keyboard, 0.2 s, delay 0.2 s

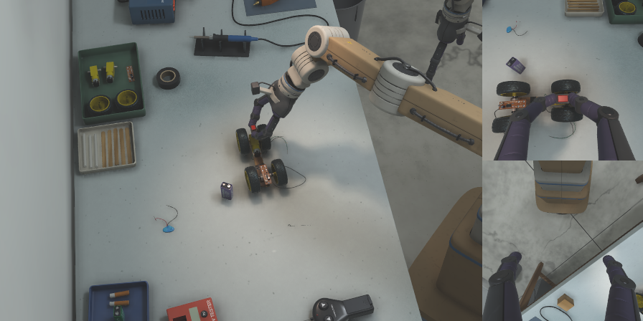R 417 1434 1277, 0 100 0, -61 0 -79, 126, tips 0 -74 146, 0 74 147. L -35 1530 1160, -55 83 -11, -21 0 98, 14, tips 0 15 145, 0 -15 146. Camera 1617, -4 82 57, 100 4 0

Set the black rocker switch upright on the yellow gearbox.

L> a1 f8 w1 x14
